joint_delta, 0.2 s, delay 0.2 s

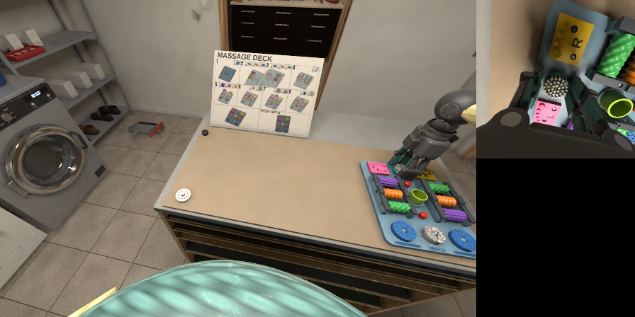R joints 121 57 54 108 -77 -76 -55, 709 -339 44, 0 0 -100, -99 -17 0, 50. Torso joints 532. Camera 126 26 541, 65 23 -73, 34 -94 0

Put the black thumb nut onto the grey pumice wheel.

R505500501500503496499501
